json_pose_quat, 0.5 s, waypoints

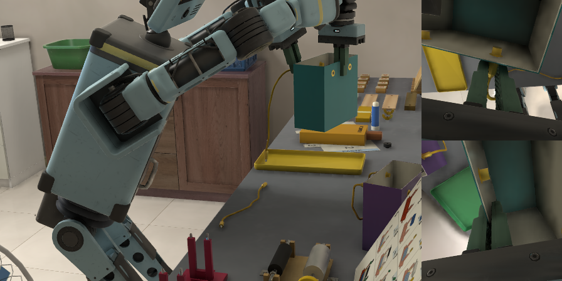R 590 -46 377, 0 0 -100, -81 59 0, 3. L 475 -22 386, 27 11 -96, -59 -77 -26, 10. Base. Camera 388 -1720 714, -8 95 -29, 100 7 -5
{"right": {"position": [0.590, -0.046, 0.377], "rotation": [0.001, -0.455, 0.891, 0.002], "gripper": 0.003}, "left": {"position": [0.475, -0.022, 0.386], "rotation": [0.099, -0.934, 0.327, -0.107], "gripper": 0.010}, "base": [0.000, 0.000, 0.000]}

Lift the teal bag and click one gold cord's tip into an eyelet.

{"right": {"position": [0.578, -0.039, 0.377], "rotation": [-0.013, -0.451, 0.893, 0.012], "gripper": 0.000}, "left": {"position": [0.490, -0.025, 0.386], "rotation": [0.099, -0.935, 0.315, -0.129], "gripper": 0.000}}
